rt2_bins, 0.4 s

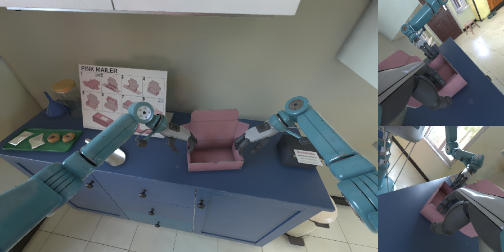R 555 -141 872, -2 11 -99, -24 96 12, 36, tips 15 21 125, 21 73 125, 4 72 124. L 517 102 871, 4 -12 -99, -23 97 -12, 34, tips 15 -22 124, 21 -71 125, 4 -71 123. Base. Head 10 44. Camera 149 14 1362, 71 13 -69, 18 -98 0

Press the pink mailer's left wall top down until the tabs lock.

0 128 128 128 128 128 128 158 128 128 128 128 128 128 128 129 128 127 130 122 128 128 128 160 128 128 128 128 128 128 128 128 129 128 128 128 128 128
